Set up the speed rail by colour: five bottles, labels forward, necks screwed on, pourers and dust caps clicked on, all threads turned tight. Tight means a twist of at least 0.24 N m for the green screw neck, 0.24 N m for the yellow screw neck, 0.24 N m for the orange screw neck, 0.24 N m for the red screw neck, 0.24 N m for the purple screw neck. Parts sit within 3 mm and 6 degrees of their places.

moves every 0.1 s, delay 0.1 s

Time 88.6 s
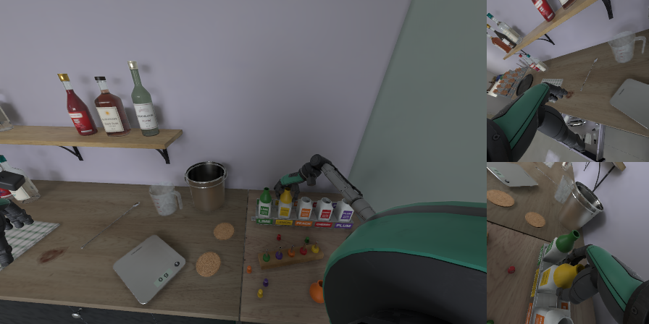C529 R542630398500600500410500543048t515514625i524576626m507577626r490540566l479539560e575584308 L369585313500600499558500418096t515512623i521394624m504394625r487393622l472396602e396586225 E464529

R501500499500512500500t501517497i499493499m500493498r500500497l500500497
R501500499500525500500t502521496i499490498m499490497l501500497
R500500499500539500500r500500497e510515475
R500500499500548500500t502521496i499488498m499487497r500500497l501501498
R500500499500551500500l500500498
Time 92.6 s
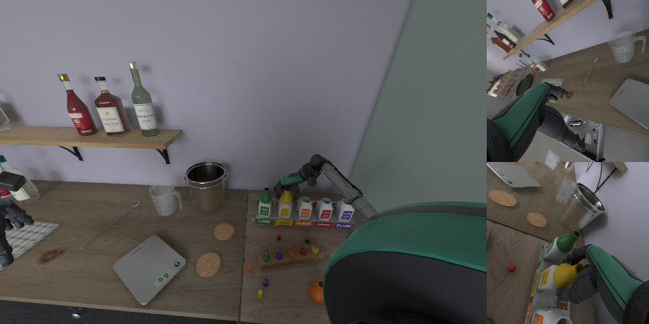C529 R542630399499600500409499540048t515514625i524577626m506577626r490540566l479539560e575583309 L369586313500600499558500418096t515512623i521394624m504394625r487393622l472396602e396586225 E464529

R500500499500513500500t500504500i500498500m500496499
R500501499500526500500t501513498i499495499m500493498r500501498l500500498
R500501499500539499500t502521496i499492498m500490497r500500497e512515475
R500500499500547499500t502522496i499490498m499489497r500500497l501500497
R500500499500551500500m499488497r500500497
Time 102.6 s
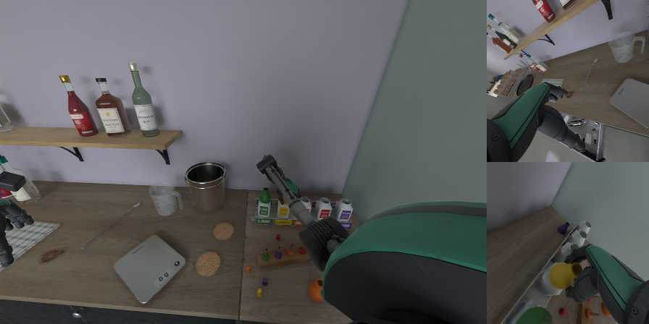C529 R542632398500600500600500500029t497527621i525573625m506569624r490542556l478541551e541591317 L369585313499600500558500418096t515512623i521394624m504394625r487393622l472396602e396586226 E464529

hold
hold
R495498507500498501500t514510500i498491498m500494498
R495498507500495501500t504503500i500498499m500498499
R495498507500491501500t500499500i500501500m500501500
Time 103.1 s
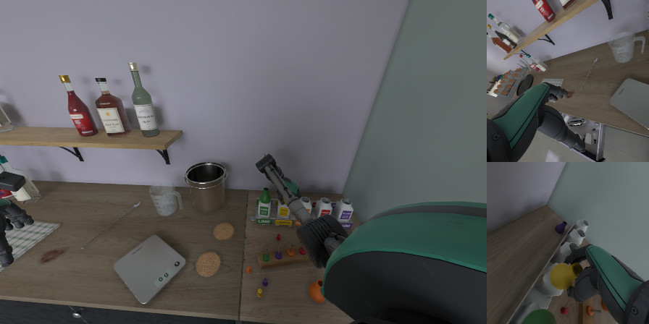C529 R542631398501600500600499502030t496527621i525574626m506569625r490543556l478541551e541592316 L368585313499600500558500418096t515512623i521394624m504394625r487393622l472396602e396586226 E464529

R496498506499490501500i500501500m500501500
R496497505499491501500t501498500i500501500m500501500
R496497504500493501500t502498500i500501499m500501499
R497491503t507492501i500504499m501504499r500499502l500499501e506498501
R497483502t512485503i500510500m502511500r500498504l500499503
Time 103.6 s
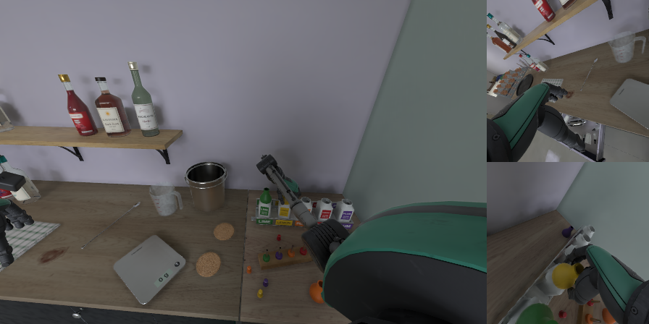C529 R542630398500600501599499514041t495522620i525579625m505576625r490542556l478541551e544593314 L369585313500600499558500418096t515512623i521394624m504394625r487393622l472396602e396586225 E464529

R498474501499498501500t515484503i499511500m502512500l501497504
R499471499499497501500t517502503i499496500m501503500r500499508l501499507
R501476492499496500500t510507501i499488500m500501500
R503486482500496500500t504507500i500488500m499500500e506512488
R505499468500494500500t500505500i500495500e497530470
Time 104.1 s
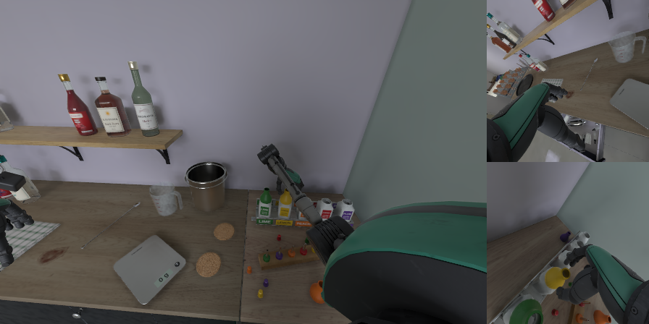C529 R542619395500600501598500519048t515517624i524576626m507584625r490540565l479539559e547593313 L369586313500600499558500418096t515512623i521394624m504394625r487393622l472396602e396586225 E464529

R507509455499493500500i500497500l500500501e494539455
R510515446499492499500e501538447
R510515444500492499500i500497500m500497500e507531443
R510516443499492500500t501508499i500495499m500494500r500500498l501500498e513525442
R510515443499492500500t500501500i500501500m500496500r500500501l501500500
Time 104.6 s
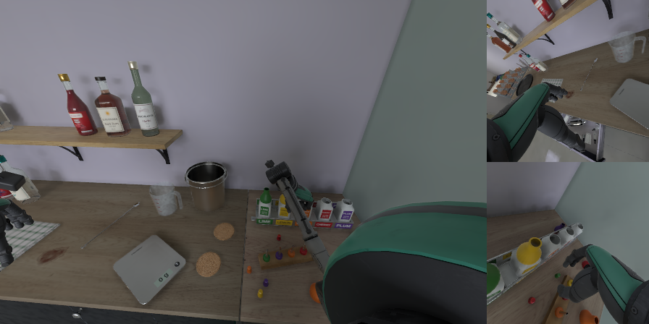C529 R546625369500600501595500533040t515522624i524571625m506582625r490541565l479539559e549610286 L369586313500600499558500418096t515512623i521394624m504394625r487393622l472396602e396586225 E464529

R510516443499491500500m500495500r500500501
R510516444499491500500m500495500l500500501
R509516443499491499500m500495500
R509515444499491499500m500499500e525490433
R510515444499492500500m500497500e538478437
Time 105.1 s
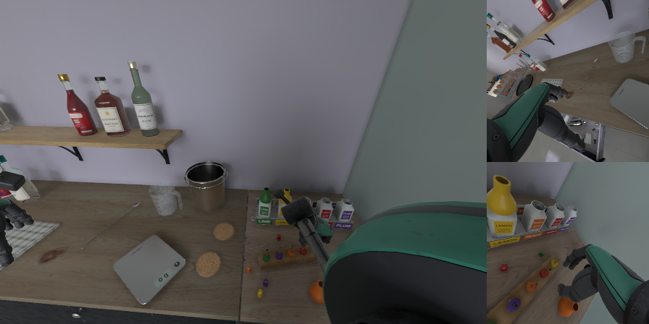C529 R551633340500600501588499548038t515521624i524573625m506575625r490541566l479539560e560612253 L369585313500600499558500418096t515512623i521394624m504394625r487393622l472396602e396586225 E464529

R510515447500492500500e550465445
R508517458500493500500e549461460
R505519470499494500500e540465476
R503520484499496500500e523478489
R501519494499497501500e509490495
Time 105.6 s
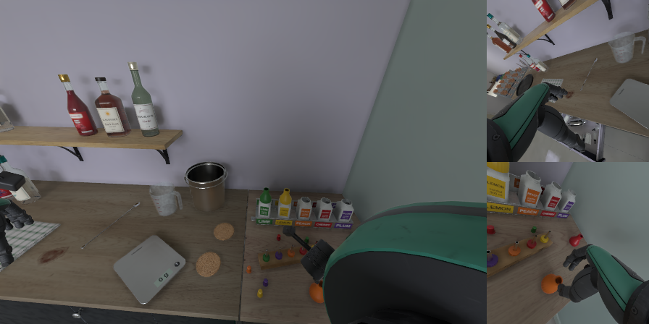C529 R554642321500600501582499557037t515521624i524573625m506573625r490541566l479539560e580596234 L369585313500600499558500418096t515512623i521394624m504394625r487393622l472396602e396586226 E464529

R500511500
R499504500500499500500
hold
hold
R501503500
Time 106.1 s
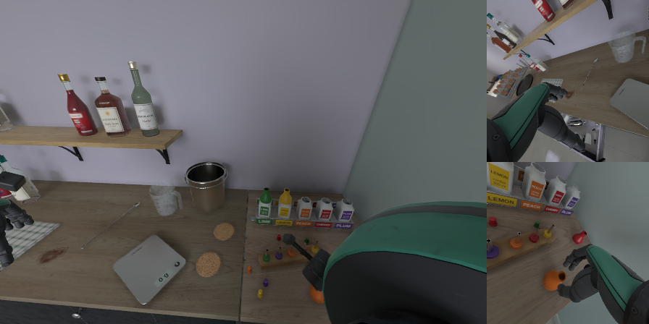C529 R554645321500600500581500559037t515521624i524573625m506573625r490541566l479539560e581595233 L369585313500600499558500418096t515512623i521394624m504394625r487393622l472396602e396586225 E464529

R501507501
R501512501
R500514500t500502500i500497500m500498500
R500513500t500505500i500495500m500496500
R500509500i500495500m500496500
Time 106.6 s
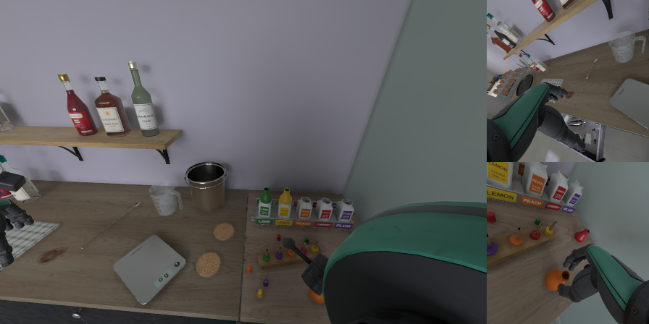C529 R554651321500600500581500559033t515523624i524570625m506571625r490541566l479539560e580595233 L369586313500600499558500418096t515512623i521394624m504394625r487393622l472396602e396586225 E464529

R501505500t500504500i500495500m500496500
Rt500504500i500495500m500496500
Rt500504500i500495500m500496500
Rt500504500i500495500m500496500
Rt500499500i500499500m500496500
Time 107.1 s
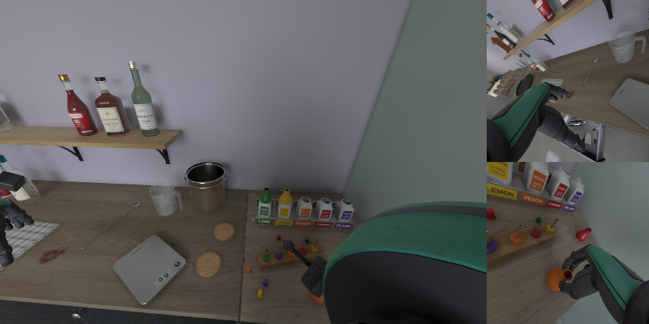C529 R555652321500600500581500559021t515528625i524564626m506564625r490541566l479539560e580596233 L369586313500600499558500418096t515512623i521394624m504394625r487393622l472396602e396586225 E464529

Rm500495500
Rm500498500
R500499500t500508498i499495499r500500499l500500499
R500493500500499500500t501514497i499493498m500498498r500500497l500500497
R500484501500496500500t500509498i500496499m500499499
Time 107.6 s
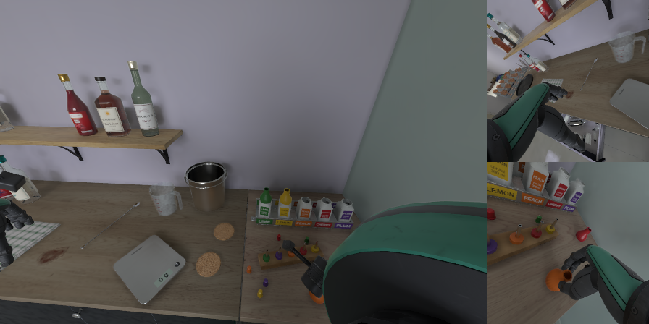C529 R555651321500600500581500559018t515529624i524562626m506562625r490541565l479539558e580595233 L369586313500600499558500418096t515512623i521394624m504394625r487393622l472396602e396586225 E464529

R500473505500492500500t501508498i500495498m500497498r500500497l501500497e513491504
R502466512500488500500t501509498i499494498m500496498r500500497e517490510
R504468528499486500500l501501498e517495522
R505473542499484500500t501510498r500500497l500500498e514501533
R506475551500483500500l500500498e513501539
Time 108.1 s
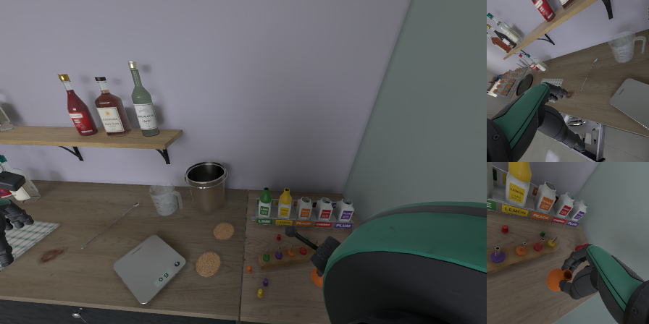C529 R556636332500600499566500575018t515529624i524562625m506562625r491540560l479540555e587593242 L369585313500600499558500418096t515512623i521394624m504394625r487393622l472396602e396586226 E464529

R506477552501482500500r500500497l500500498e513499540
R506476553501482501500e512496541
R506476552500483501500t501512496i499493498m500495498r499501498l500501498e511493542
R506475552500483500500t501514496
R506476552501482500500i499492498l500501499
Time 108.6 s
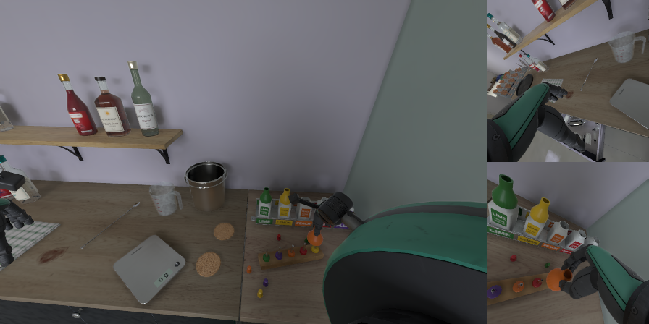C529 R559624358500600499540501592017t515530624i524562625m506562625r490541557l479541552e593590263 L369585313500600499558500418096t515512623i521394624m504394625r487393622l472396602e396586225 E464529

R507476552501482500500m500494498r500501499l500501499
R507477552501483500500
R506477552501483500500r500502499
R506478550501483500500
R505480545501484500500
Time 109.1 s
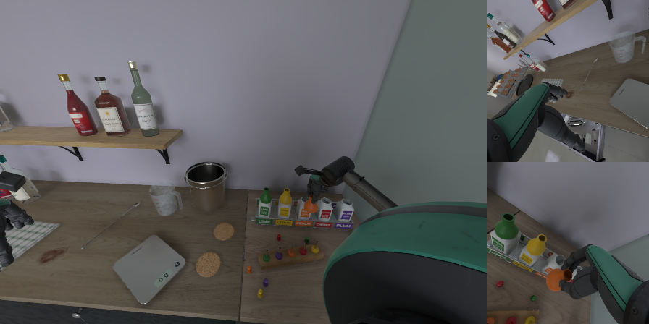C529 R562612385500600499509501600017t515530624i524562626m506562625r490543556l478542551e595581285 L369585313500600499558500418096t515512623i521394624m504394625r487393622l472396602e396586225 E464529

R505485538500487501500e500476530
R504499525500490500500
R502512513501492500500
R501518504501495500500
R500514500501497500500t502512497i498493498m500495499
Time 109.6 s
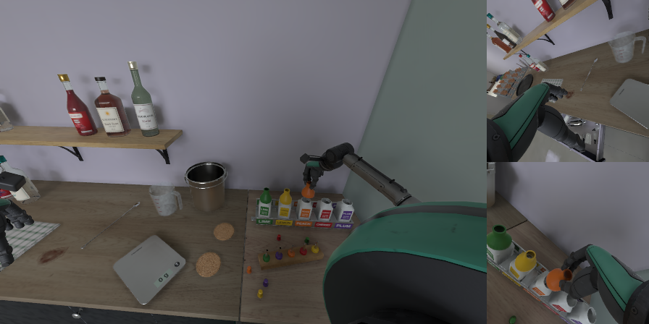C529 R564612397500600500491500600017t515530624i524562626m506562625r490543556l478542551e595575294 L369586313500600499558500418096t515512623i521394624m504394625r487393622l472396602e396586225 E464529

R500508499t502509498i498494498m500497499
hold
hold
Rt500510497
hold
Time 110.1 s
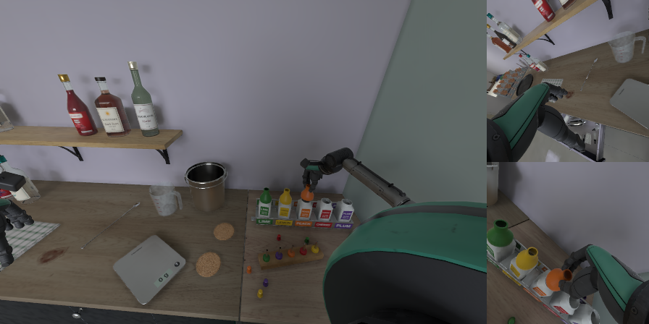C529 R564614397500600500490500599018t516529624i524562625m507562625r490543556l478542551e594575293 L369586313500600499558500418096t515512623i521394624m504394625r487393622l472396602e396586225 E464529

hold
R500503499500500501500t501513497i499492498m499495498
R500507499500500502500t502514497
R500510499t502514496
R500511500
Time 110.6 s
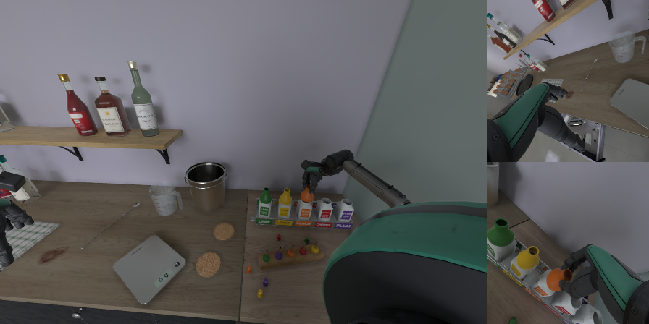C529 R564617397498600500490500599017t516530624i524562626m506562625r490543556l478542551e594577292 L369586313500600499558500418096t515512623i521394624m504394625r487393622l472396602e396586225 E464529

R500510500501500500500
R500508500501502500500
R500505500500513500500
R500502499500526500500
R500502499500539500500t501515495i498490496m500493497
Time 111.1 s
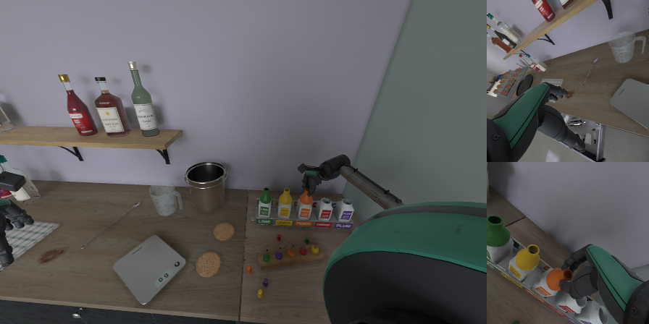C529 R564620397498600501508499600017t516530624i524562626m506562625r490543556l478542551e593579293 L369586313500600499558500418096t515512623i521394624m504394625r487393622l472396602e396586226 E464529

R501502500499548500500t501517495i498489496
R501502500499553499500t502519494i498488496m500492497e480503527
R501502500500555499500i498489496
R502502500500555499500t503520494
R501502499499553499500
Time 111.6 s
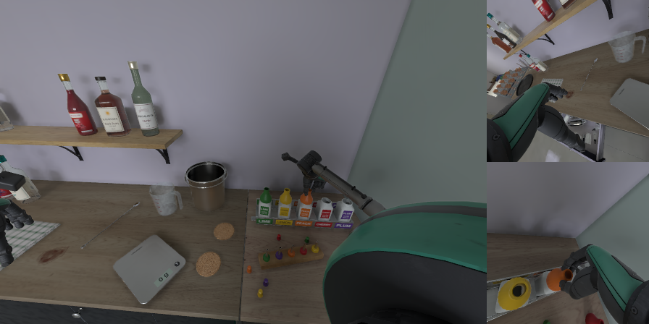C529 R565620397499600503583499555017t515530624i524561625m506562625r490543556l478542551e581582305 L369585313500600499558500418096t515512623i521394624m504394625r487393622l472396602e396586226 E464529

R500502499499546499500
R499502499499536499500t502515496i498492498m500494498
R500501499499521500500t501505499i499497499m500498499
Rt500499500i500501500m500501500
R502501499500499500500t500499500
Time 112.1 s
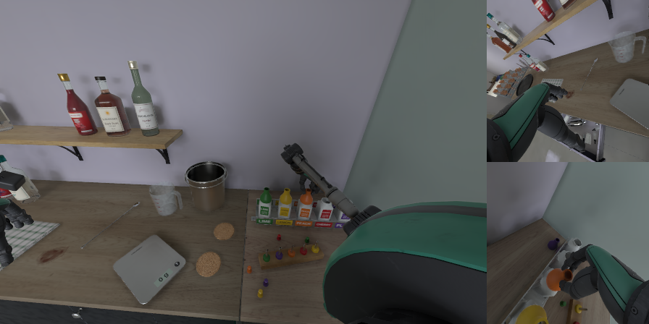C529 R564620397501600502600499507019t514528624i524562625m506562625r490543556l478542551e567583314 L369585313500600499558500418096t515512623i521394624m504394625r487393622l472396602e396586225 E464529

R501500499500494499500t500499500i500502500m500502500
R501500499500487500500t500498500i500502500m500503500
R500500500500481500500t500495500i500507500m500506500r500499501l500499501
R500501500500474500500t500490500i500512500m500511500r500499502
R501501500500468500500t501486500i500516500m500515501r500498506l500499504
